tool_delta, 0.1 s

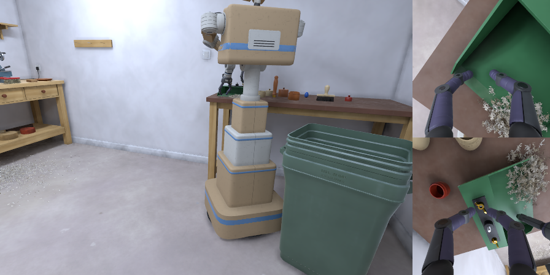R 323 139 1927, 0 100 -1, -70 -1 -71, 20, tips 0 -19 146, 0 18 147. L 152 236 1862, -12 95 29, 92 0 38, 31, tips 0 24 146, 0 -23 146. Base. Camera 1116, 1 32 95, 100 -2 0

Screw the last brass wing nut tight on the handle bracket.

R499499500500499444499t500500500i500501500 L498499506501500500509t500504501i500496502 B500500500
